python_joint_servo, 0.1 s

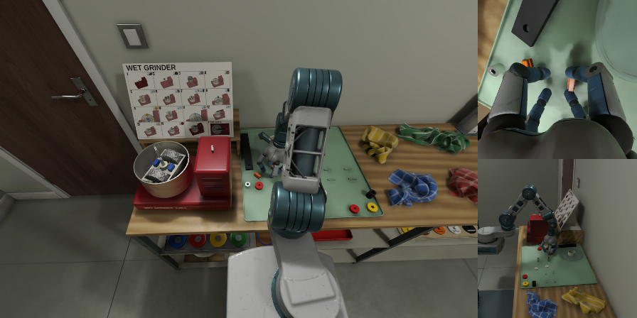R joints -9 17 32 119 -6 34 88, 536 14 29, -9 10 -99, -5 -99 -10, 45, tips 0 -31 158, 33 0 158, 0 34 159, -30 0 158. Torso joints 589. Base. Camera 15 163 775, 62 0 -79, -1 -100 0
arm.servo_j([-0.152, 0.288, 0.567, 2.081, -0.108, 0.598, 1.534])
arm.gripper.move(0.045)
arm.move_thumb(0.000, -0.031, 0.158)
arm.move_index(0.033, 0.000, 0.158)
arm.move_middle(0.000, 0.034, 0.159)
arm.move_ring(-0.030, 0.000, 0.158)
torso.move(0.589)
base.move(0.000, 0.000, 0.000)

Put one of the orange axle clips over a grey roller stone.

arm.servo_j([-0.160, 0.290, 0.512, 2.097, -0.113, 0.637, 1.547])
arm.gripper.move(0.030)
arm.move_index(0.028, 0.000, 0.157)
arm.move_middle(0.000, 0.029, 0.157)
arm.move_ring(-0.031, 0.000, 0.158)
